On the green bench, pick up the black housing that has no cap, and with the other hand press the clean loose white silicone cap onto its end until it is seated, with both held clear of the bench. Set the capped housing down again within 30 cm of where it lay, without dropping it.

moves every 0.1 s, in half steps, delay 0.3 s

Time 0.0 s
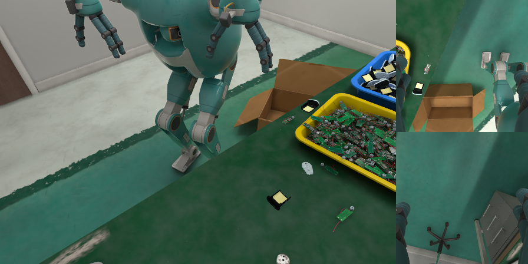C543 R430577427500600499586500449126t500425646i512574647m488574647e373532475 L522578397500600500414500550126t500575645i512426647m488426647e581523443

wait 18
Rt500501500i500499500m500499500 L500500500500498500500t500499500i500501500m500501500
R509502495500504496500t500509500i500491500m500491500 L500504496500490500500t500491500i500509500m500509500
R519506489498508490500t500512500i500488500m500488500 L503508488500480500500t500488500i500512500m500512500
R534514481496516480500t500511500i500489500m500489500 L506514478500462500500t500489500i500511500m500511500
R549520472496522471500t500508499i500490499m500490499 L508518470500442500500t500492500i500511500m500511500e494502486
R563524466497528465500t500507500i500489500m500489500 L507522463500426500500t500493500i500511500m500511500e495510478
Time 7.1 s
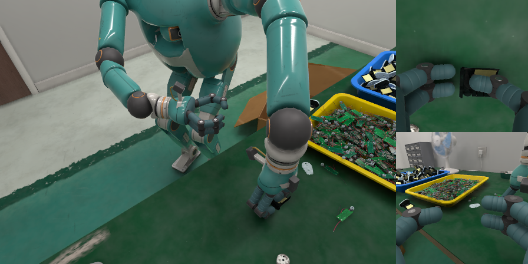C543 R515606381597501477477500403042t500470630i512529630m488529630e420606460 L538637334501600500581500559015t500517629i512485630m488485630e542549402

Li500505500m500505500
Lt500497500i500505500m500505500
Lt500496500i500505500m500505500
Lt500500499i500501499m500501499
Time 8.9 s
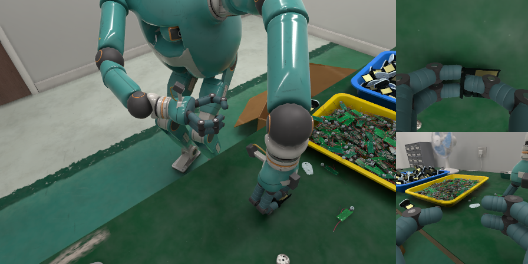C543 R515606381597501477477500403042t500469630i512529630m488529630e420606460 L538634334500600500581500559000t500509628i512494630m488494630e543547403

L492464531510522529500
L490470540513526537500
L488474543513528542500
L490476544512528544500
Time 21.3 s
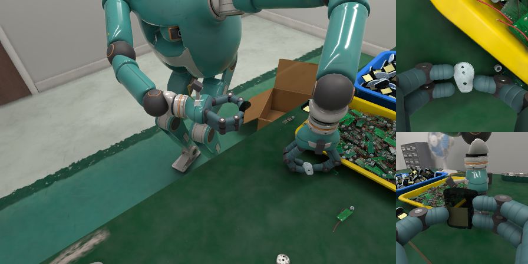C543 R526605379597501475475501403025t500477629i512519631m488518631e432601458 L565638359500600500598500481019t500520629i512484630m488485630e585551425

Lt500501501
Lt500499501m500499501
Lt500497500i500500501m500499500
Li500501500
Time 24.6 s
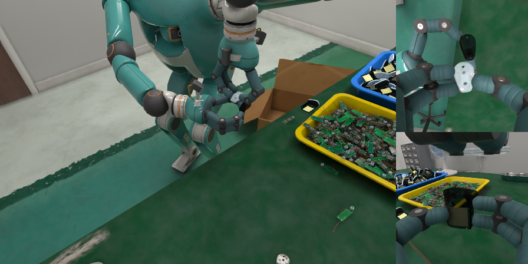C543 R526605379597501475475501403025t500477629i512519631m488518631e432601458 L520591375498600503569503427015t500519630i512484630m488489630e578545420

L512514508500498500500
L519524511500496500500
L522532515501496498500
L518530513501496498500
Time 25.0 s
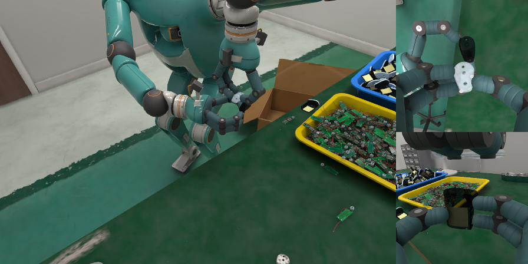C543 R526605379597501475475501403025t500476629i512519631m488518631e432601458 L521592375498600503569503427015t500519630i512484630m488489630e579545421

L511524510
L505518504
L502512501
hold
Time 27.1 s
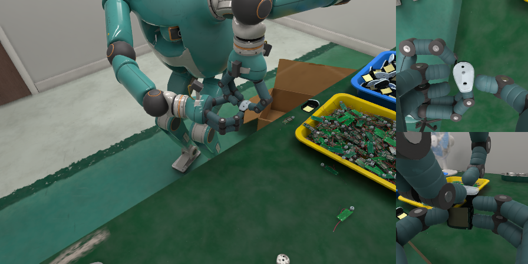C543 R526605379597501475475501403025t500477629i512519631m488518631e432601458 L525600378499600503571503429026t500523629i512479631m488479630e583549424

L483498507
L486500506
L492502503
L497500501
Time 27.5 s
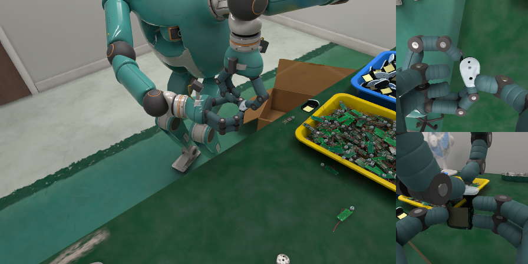C543 R526605379597501475475501403025t500477629i512519631m488518631e432601458 L523598379499600503571503430026t500522629i512479631m488479630e583548423

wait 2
L500506500
L500510500
L500514500
L498514499
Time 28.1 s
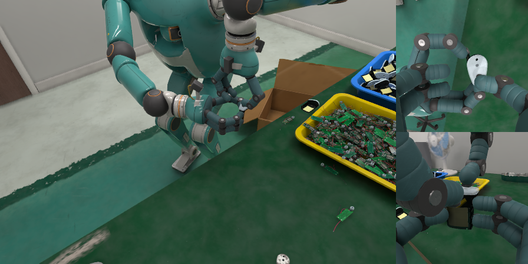C543 R526605379597501475475501403025t500477629i512519631m488518631e432601458 L521599380499600503571503429026t500522629i512479631m488479630e582547423

L498516499
L498518499
R502494501500500500500 L497522501t500501503
L497522501
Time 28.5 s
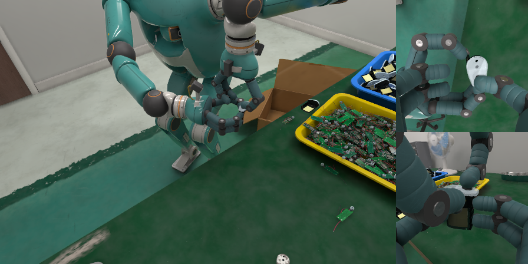C543 R526605379597501475475501403025t500476629i512519631m488518631e432601458 L521601380499600503571503429025t500522628i512479631m488479630e582548423

L497522501
L497522501t500503505
Rt500503500i500497499m500497499 Lt500504506
hold
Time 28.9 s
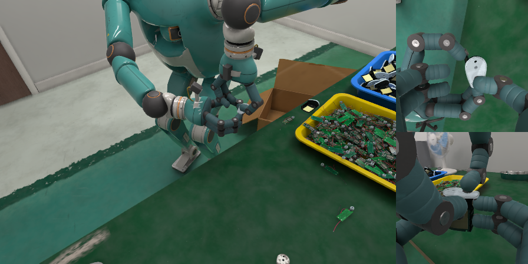C543 R525606379597502475475501403025t500476628i512519631m488518631e431602459 L521603379499600502571502429024t500520627i512479631m488479630e581547422

L498516504t500505507
Lt500506507
Lt500506508
L499520502t500506508
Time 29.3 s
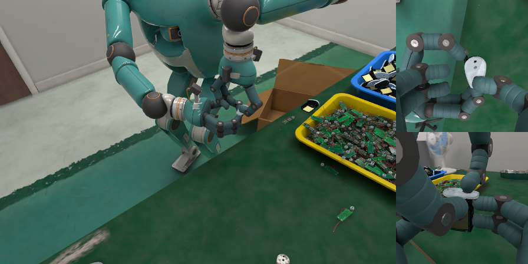C543 R525607378597502474474501403025t500476629i512519630m488518631e431602459 L521604379499600502571502430023t500520626i512479631m488479630e581547422

R510480503 L500524500t500507508
L500528500t500507508
L502530501t500508508
Lt500509509
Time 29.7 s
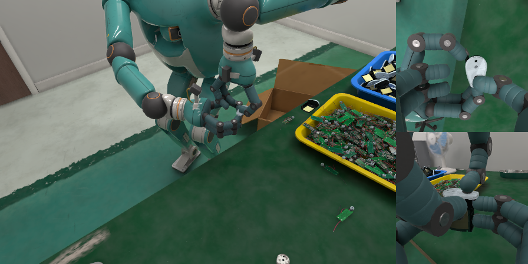C543 R525607378597502474474502403025t500477629i512519630m488519631e431602459 L520604379499600501571502430024t500520628i512479631m488479630e581547422

L501526503t500510509
hold
Lt500511510
L501522503t500512510
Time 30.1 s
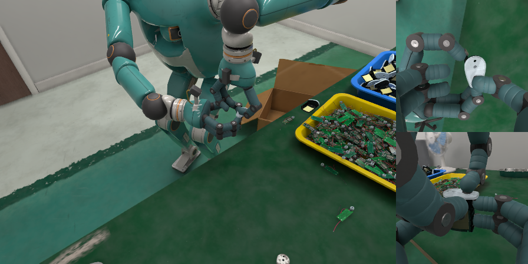C543 R524608378597503474474502403025t500477629i512519630m488519631e431602459 L520605379499600501571501430023t500519627i512479631m488479630e581547422

L503516504
L503508504t500513510
L505494504
L505482504504500502500
L508474502505500504500t500511507
L509474500506498510500
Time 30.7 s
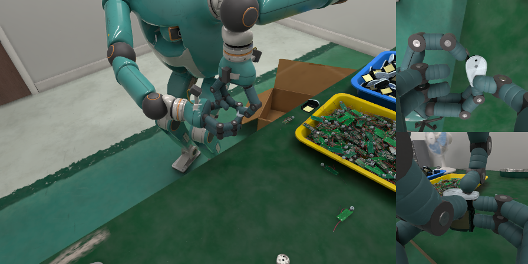C543 R525608378597502474474502403025t500477629i512520631m488519631e432602459 L520604379499600501571501430024t500521629i512479631m488479630e581547422

L510482498509494518500t500505502
L511490496512492526500t500501499
L512496494514490531500t500493494
L512498494515490534500t500491493
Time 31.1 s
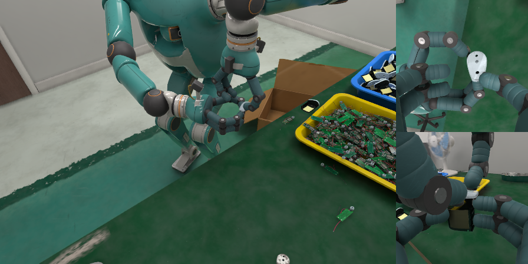C543 R526604379597501475475501403025t500477629i512519631m488519631e432601458 L522598380496600503571505430034t500530636i512479631m488479630e582548423

L512500494515490534500
L512502494516490532500t500496497
L512502494517492533500
L512502493517492533500
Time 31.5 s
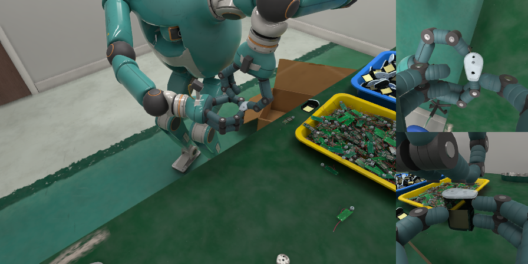C543 R526605379597501475475501403025t500477629i512519631m488519631e432601458 L523596379474596512572527437030t500526632i512479631m488479630e587552427

L512500493517490533500
L512502494518492531500e507506508
L512504494518492531500
L510506494520492532500
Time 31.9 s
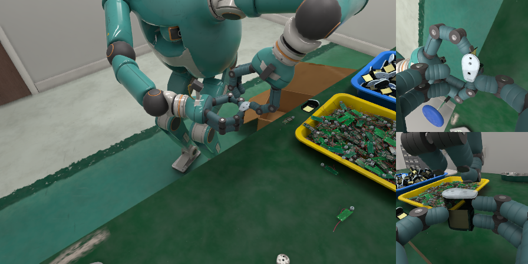C543 R526605379597501475475501403025t500477629i512519631m488519631e432601458 L526597378450584520567552447026t500522629i512479631m488479630e591556430

L509508495520492532500
L509508495520494532500
L508510497520494532500
L508510497521496530500
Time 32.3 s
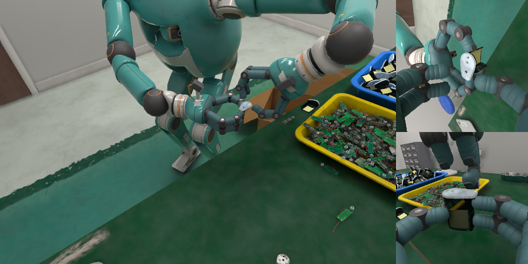C543 R526605379597501475475501403025t500477629i512519631m488519631e432601458 L528597377431567527555573460026t500522629i512479631m488479630e592558431

L508512497523496531500
L506510496523496531500e474484472
L506508496517496524500e466472468
L505506498515498519500e442448454
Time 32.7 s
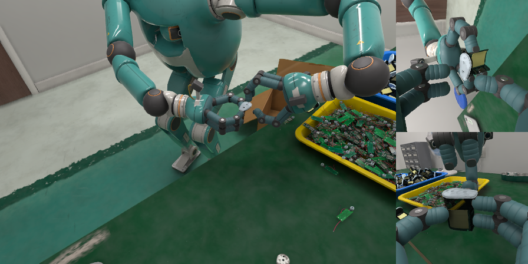C543 R526605379597501475475501403025t500477629i512519631m488519631e432601458 L529598376417547531539588472026t500522629i512479631m488479630e591559429

L505506498512496517500e420442444
L503506495510496516500
L503506495511498519500
L504510495516498521500
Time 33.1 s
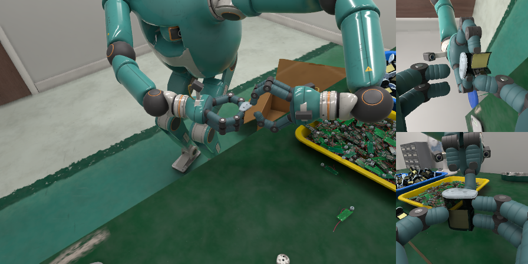C543 R526605379597501475475501403025t500477629i512519631m488519631e432601458 L531600376409523535520597487026t500522629i512479631m488479630e582552422

L504510497515498520500e473538474
Re501500498 L502508501512498517500e499538493
L504504502508500511500e513526504
L504500500
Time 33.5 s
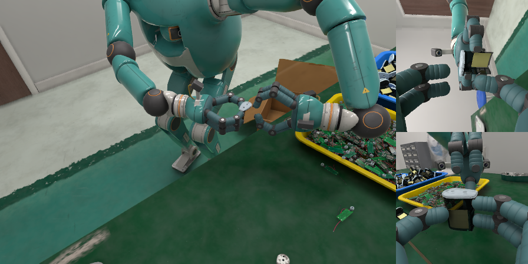C543 R526605379597501475475501403025t500477629i512519631m488519631e432601458 L531601375407510535509599495026t500522629i512479631m488479630e569551412

hold
hold
hold
hold
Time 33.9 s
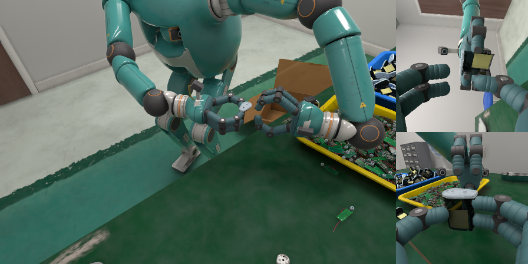C543 R526605379597501475475501403025t500477629i512519631m488519631e431601458 L532602375406497535498600503026t500522629i512479631m488479630e569557411

hold
L500502500500498500500
hold
L500500500
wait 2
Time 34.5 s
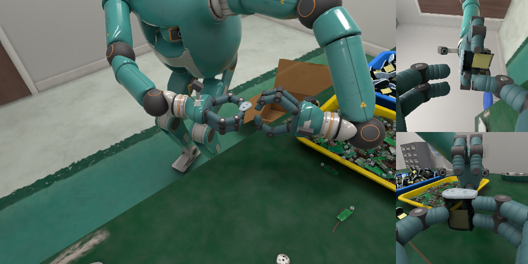C543 R526605379597501475475501403025t500477629i512519631m488519631e431601458 L532602375406497534498600502026t500522629i512479631m488479630e569557411

Lt500498500i500503500m500503500
L499500502500502500500t500499499i500502499m500502499
L496498503498504499500t500493497i500506498m500506498
Lt500499500i500501500m500501500
Lt500494498i500505498m500505498
Lt500501502i500499501m500499501
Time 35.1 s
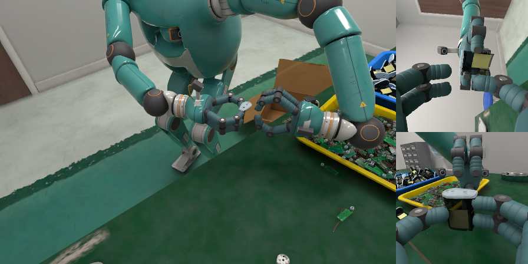C543 R526605379597501475475501403025t500477629i512519631m488519631e431601458 L531602375406498535498600502023t500521629i512481630m488481630e569557411

Lt500498500i500503500m500503500
Lt500502502i500498502m500498502
hold
hold
L499500502i500499500m500499500
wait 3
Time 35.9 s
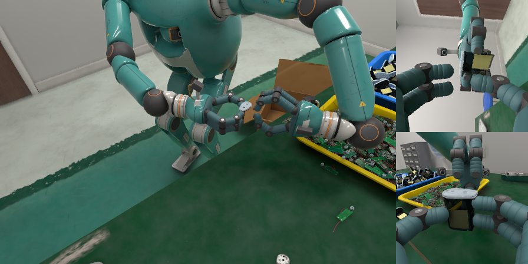C543 R526605379597501475475501403025t500477629i512519631m488519631e431601458 L531601375407498536499600502019t500518630i512483631m488483631e569557411

L496500503
L490498506499502502500
L483498512498504504500
L480500515498506504500e493492497
L478500514496506503500
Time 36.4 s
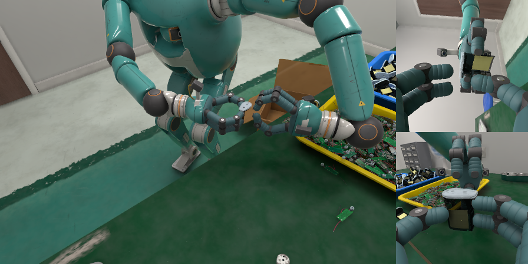C543 R526605379597501475475501403025t500477629i512519631m488519631e431601458 L531601376407498536498600502019t500519630i512483631m488483631e570556411

L481500513496506503500
L486502511498506504500
L490500506498504504500
Rt500503498i500498500m500497499
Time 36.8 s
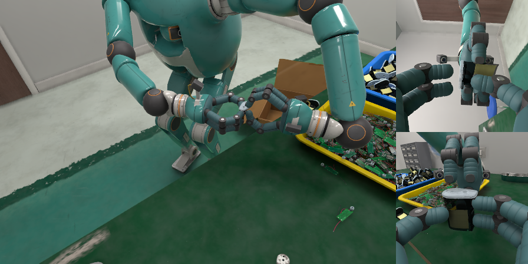C543 R526605379597501475475501403025t500477629i512519631m488519631e432600458 L526601379408496540496600500019t500519630i512483631m488483631e569555411

hold
hold
Lt500495500i500505500m500505500
hold
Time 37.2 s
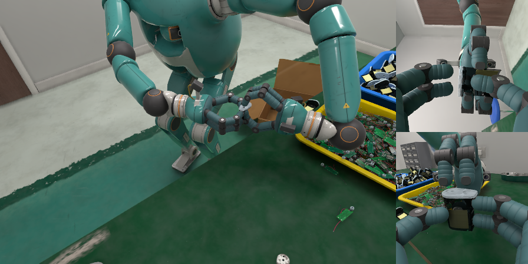C543 R526605379597501475475501403025t500477629i512519631m488519631e432601458 L525601380409495542494600499019t500519630i512483631m488483631e568555411

Lt500495500i500505500m500505500
Lt500496500i500505500m500505500
Lt500497500i500505500m500505500
Lt500497500i500505500m500505500
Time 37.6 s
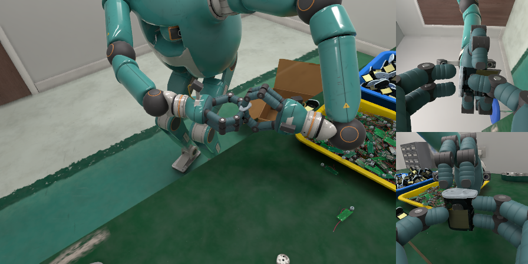C543 R526605379597501475475501403025t500477629i512519631m488519631e432601458 L525601380409495542494600499011t500515629i512486631m488486631e568555411

Lt500497500i500505500m500502500
Lt500500499i500501499
Lt500498498i500502498m500502498
Lt500495496i500504497m500505497
Lt500493495i500506496m500506496
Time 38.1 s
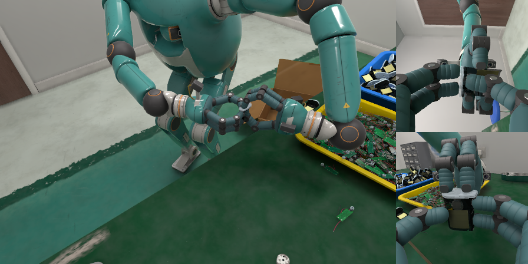C543 R526605379597501475475501403025t500477629i512519631m488519631e432601458 L525601380409495542494600499004t500512630i512491631m488491631e568555411

Lt500494496
L500500500t500494497i500506497m500506497
Lt500494497
Ri500498499
Rt500502499i500499499m500498499
Rt500499500i500499500m500499500
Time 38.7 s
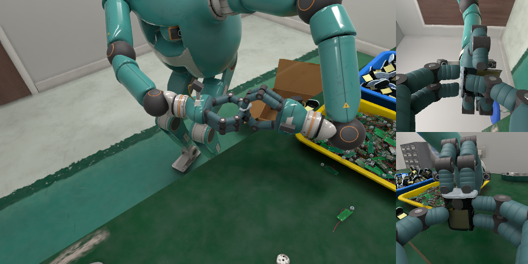C543 R526605379597501475475501403025t500477629i512519631m488519631e432601458 L524601380409495542494600499001t500510628i512492630m488492630e568555411

Rt500498500i500502500m500502500
Rt500497500i500503500m500503500
Rt500496500i500505500m500505500
Rt500493500i500511500m500510500 Lm500506497
Ri500513499m500510499
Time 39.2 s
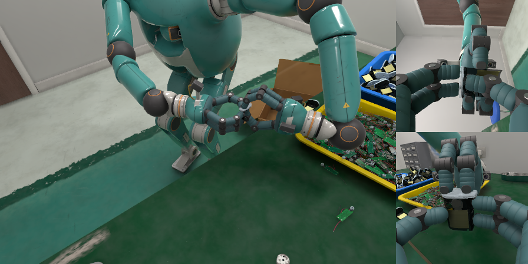C543 R526605379597501475475501403027t500476629i512519631m488520632e432601458 L524601380409495542494600499001t500510629i512492630m488492630e568555411

Ri500509499m500507499
Ri500503499
hold
R496500500t500500501i500499500
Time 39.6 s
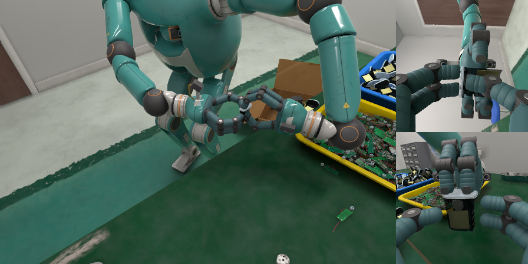C543 R526605379597501475475501403041t500470629i512528631m488528631e432601458 L524601380409495542494600499001t500510629i512492630m488492630e568555411

R486500502
R472500507 L499504497498500495500
R456500512 L502508492494500486500
R446500516 L504514487490502475500
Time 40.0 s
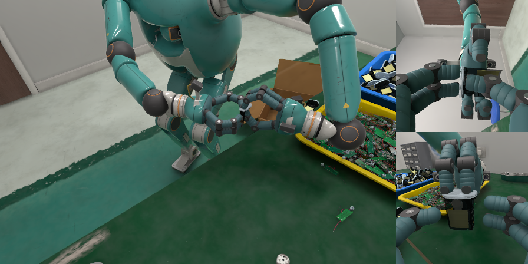C543 R525605379597501475475501403046t500468629i512531630m488531631e431601458 L524601380409495542494600499001t500510629i512492630m488492630e568555411

R443500517 L505520480486502464500
R452498512 L505524476481502456500
R464498509 L508526475481502453500
R481500507 L508526475481502453500
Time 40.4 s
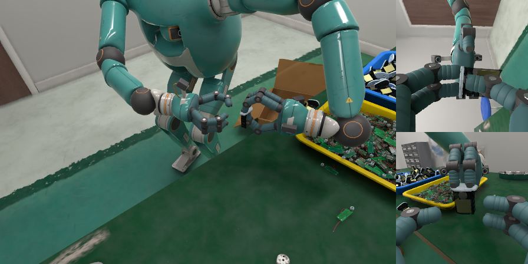C543 R515605381597502475475501403046t500468630i512531630m488531631e421606460 L525604378410509543507600494001t500510629i512492630m488492630e569553412

L506526474481500453500
R498500499 L506526474481500453500
L506528474481502453500
L506528474480502453500
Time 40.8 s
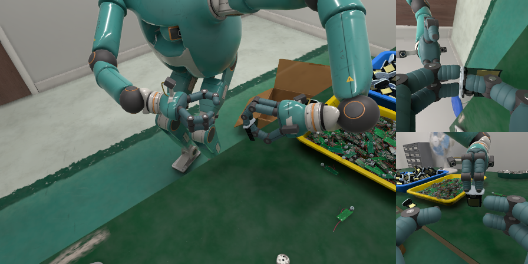C543 R509604383597501475475501403046t500468630i512531630m488531631e413608462 L527610372420545540540589480001t500510629i512492630m488492630e572549414

L504528473480500453500
L505528476480500455500
L505528476478500454500
L506530474478500454500
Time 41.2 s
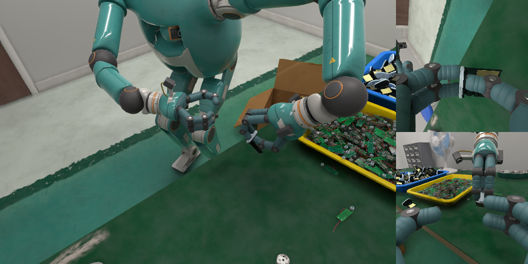C543 R509604383597501475475501403046t500468630i512531630m488531631e413608462 L529617366441575531568567468001t500510629i512492630m488492630e573545416

L503528475480500455500
L504530478481498456500e451466487
L503534479482498460500
L503538484485500471500
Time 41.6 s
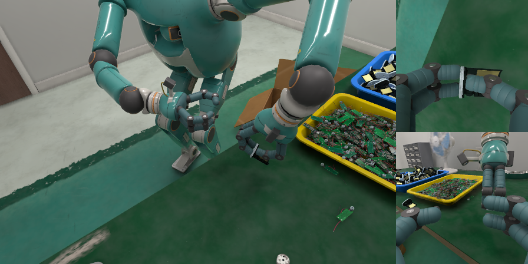C543 R509604383597501475475501403046t500468630i512531630m488531631e413608462 L531623360470594518585535461001t500510629i512492630m488492630e569540416

R500500500 L503538490493500483500
L501536498497500492500
L500530500
L500520500
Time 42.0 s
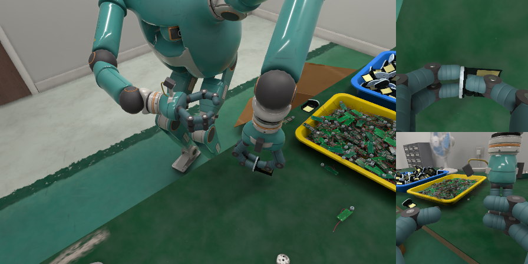C543 R509604383597501475475501403046t500468630i512531630m488531631e413608461 L532631356495600507591507458001t500510629i512492630m488492630e558534413

L500512500
L500506500
hold
hold
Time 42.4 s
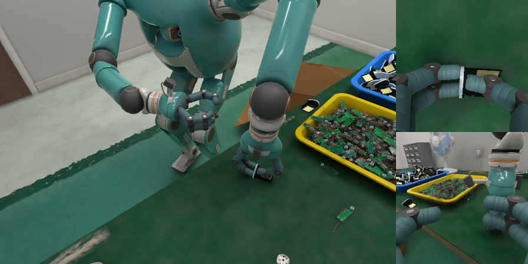C543 R509604383597501475475501403046t500468630i512531630m488531631e413608461 L532637356498600506591505458001t500510629i512492630m488492630e555535410

Lt500497499i500503499m500503499
Lt500499500i500501500m500501500
Lt500502500i500499500m500499500
Lt500503500i500497500m500497500
Lt500504499i500496499m500496499
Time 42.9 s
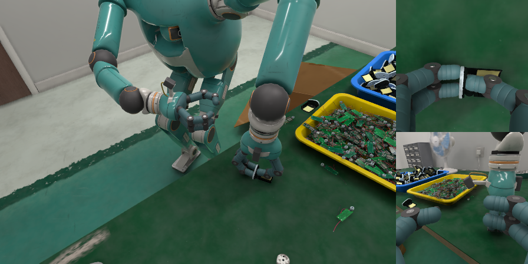C543 R509604383597501475475501403046t500468630i512531630m488531631e413608461 L532637356497600506591505458001t500510629i512492630m488492630e554536410

Lt500507500i500492500m500492500
Lt500508500
Lt500506501
hold
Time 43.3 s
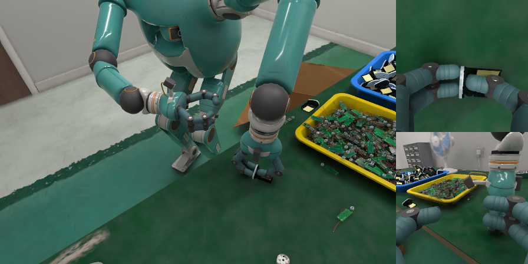C543 R509604383597501475475501403046t500468630i512531630m488531631e413608461 L532637356497600506591505458007t500513629i512489630m488489630e554536410

hold
L500494500t500501501
L500484500
L500468500t500499501
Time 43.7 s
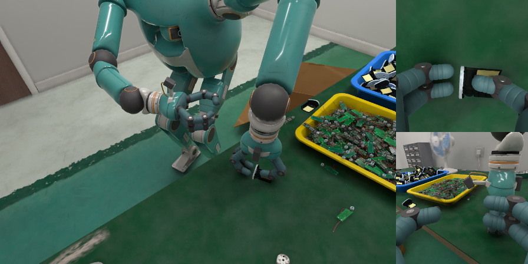C543 R509604383597501475475501403046t500468630i512531630m488531631e413608461 L532637356497600506591505458020t500520629i512483631m488483630e554536410

L500450500t500498500
L500438500
L502434501
L502444501
